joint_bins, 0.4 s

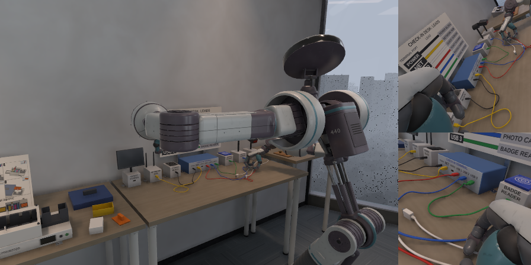R joints 49 50 -32 93 86 -59 -11, 690 -275 816, -20 36 -91, 84 54 2, 0, tips 24 43 132, 27 72 134, 8 54 91. L joints 91 93 -70 107 -57 52 130, 595 493 1086, 14 -10 -98, -60 78 -17, 9, tips 24 -38 133, 26 -80 135, 9 -54 93. Torso joints 482. Base. Camera -558 1058 1425, 81 -56 -18, -57 -82 0

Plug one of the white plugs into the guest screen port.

127 127 128 126 128 129 126 6 127 123 131 127 134 130 127 128 132 128 128 128 128 128 128 128 19 128 128 128 128 128 128 128 128 128 128 128 128 128
